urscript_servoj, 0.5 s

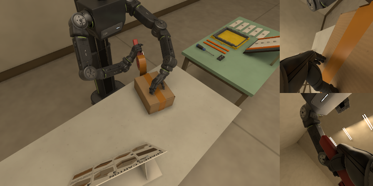R joints 38 27 -95 104 43 52 -13, 303 126 200, 24 97 3, -8 -1 100, 0, tips 19 54 88, 13 57 106, 5 25 73, -7 21 71, -15 23 68. L joints 75 8 -90 48 118 -50 -98, 618 -62 113, 39 -19 -90, 39 92 -2, 81, tips 11 8 102, 18 -90 104, 4 -88 106, -10 -88 102, -24 -87 86. Torso joints 777. Base. Camera 955 -636 893, -40 48 -78, 73 68 4
servoj([0.6632, 0.4726, -1.6627, 1.8162, 0.7526, 0.9137, -0.2315]) # right
rq_move(255) # right
set_thumb([0.019, 0.054, 0.088]) # right
set_index([0.013, 0.057, 0.106]) # right
set_middle([0.005, 0.025, 0.073]) # right
set_ring([-0.007, 0.021, 0.071]) # right
set_little([-0.015, 0.023, 0.068]) # right
servoj([1.3085, 0.1326, -1.5667, 0.8437, 2.0682, -0.8678, -1.7057]) # left
rq_move(0) # left
set_thumb([0.011, 0.008, 0.102]) # left
set_index([0.018, -0.090, 0.104]) # left
set_middle([0.004, -0.088, 0.106]) # left
set_ring([-0.010, -0.088, 0.102]) # left
set_little([-0.024, -0.087, 0.086]) # left
set_torso([0.777])
set_base([0.000, 0.000, 0.0000])

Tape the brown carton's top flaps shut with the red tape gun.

servoj([0.6731, 0.5205, -1.5781, 1.9038, 0.9404, 0.8849, -0.1227]) # right
set_thumb([0.019, 0.071, 0.072]) # right
set_index([0.015, 0.045, 0.103]) # right
set_middle([0.005, 0.025, 0.066]) # right
set_ring([-0.007, 0.020, 0.065]) # right
set_little([-0.013, 0.022, 0.066]) # right
servoj([1.3002, 0.1138, -1.5774, 0.8188, 2.0599, -0.8738, -1.7182]) # left
set_thumb([0.015, 0.005, 0.103]) # left
set_index([0.028, -0.092, 0.102]) # left
set_middle([0.003, -0.088, 0.106]) # left
set_little([-0.023, -0.087, 0.087]) # left
set_torso([0.776])
set_base([0.000, 0.000, -0.0004])
